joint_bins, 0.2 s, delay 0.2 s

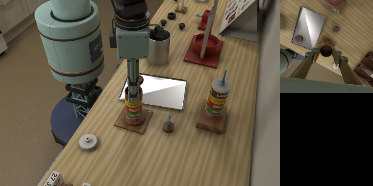R joints 41 27 125 0 29 -64, 481 -387 153, 0 0 -100, 39 -92 0, 57. Torso joints 154. Camera 702 -941 734, -24 66 -71, 94 34 1

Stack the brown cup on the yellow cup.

128 128 128 128 128 128 98 128
